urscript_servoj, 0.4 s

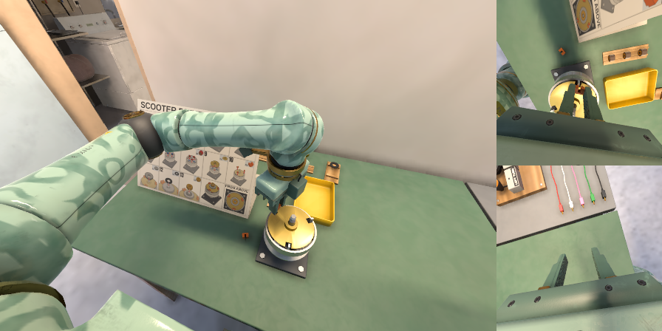R joints 108 83 -100 126 124 -136 3, 367 -458 182, 1 -42 -91, -100 2 -2, 46. L joints 86 22 -77 112 127 -127 18, 405 51 152, 1 1 -100, 90 -43 1, 17. Torso joints 322. Base. Camera 149 28 522, 67 25 -70, 35 -94 0
servoj([1.8926, 1.4402, -1.7369, 2.2039, 2.1593, -2.3712, 0.0512]) # right
rq_move(148) # right
servoj([1.4984, 0.3813, -1.3504, 1.9501, 2.2222, -2.2231, 0.3120]) # left
rq_move(216) # left
set_torso([0.322])
set_base([0.000, 0.000, 0.0000])

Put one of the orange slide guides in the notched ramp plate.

servoj([1.4917, 0.3899, -1.3534, 1.9587, 2.2134, -2.2174, 0.3168]) # left
rq_move(255) # left
set_base([0.000, 0.000, -0.0003])
